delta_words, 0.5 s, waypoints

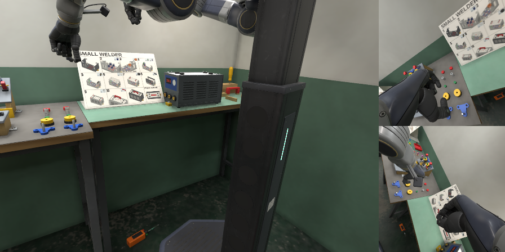R -202 -101 843, 5 100 8, -94 2 33, 0, tips 15 43 124, 21 54 126, 4 50 125, -12 51 122, -28 53 109. L -399 57 747, 0 100 0, 73 0 -68, 16, tips 17 -25 106, 17 -69 107, 7 -43 74, -10 -41 66, -21 -39 60. Base. Camera 1104, 2 34 94, 100 -5 0

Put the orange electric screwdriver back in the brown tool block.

R away 1 tipaway 0t501503498i500497499m500499500r500500500l500501500 L right 0 open 1t500500500i500500501m500500500r500500499l500500500 B494520512
